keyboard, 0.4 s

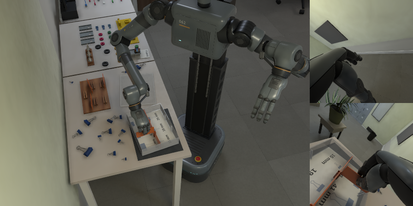R -87 1290 971, 4 100 -4, 42 -5 -91, 0, tips 16 40 123, 24 54 124, 6 53 124, -13 42 57. L 386 881 768, 0 100 0, 53 0 85, 96, tips 17 13 122, 29 -106 123, 6 -107 125, -18 -107 121. Base. Camera 1383, -2 74 67, 100 3 0

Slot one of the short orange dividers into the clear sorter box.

R> d1 f2 j1
